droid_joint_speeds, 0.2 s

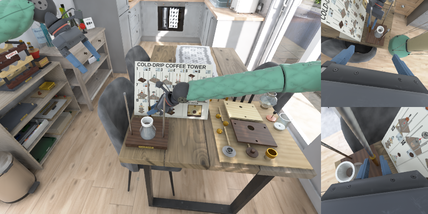R joints 91 44 -111 115 70 -27 15, 737 -16 111, 30 65 -70, 91 -42 0, 30. L joints 90 55 -76 105 118 -82 -49, 737 205 378, -10 -52 -85, -98 19 1, 110. Torso joints 641. Base. Camera 149 -6 648, 75 -7 -66, -9 -100 0

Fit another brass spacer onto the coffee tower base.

[0.16, 0.26, -0.02, 0.17, 0.27, -0.04, -0.24, 0.73, 0.00, 0.00, 0.00, 0.00, 0.00, 0.00, 0.00, 0.00, 0.000, 0.000, 0.000, 0.00]
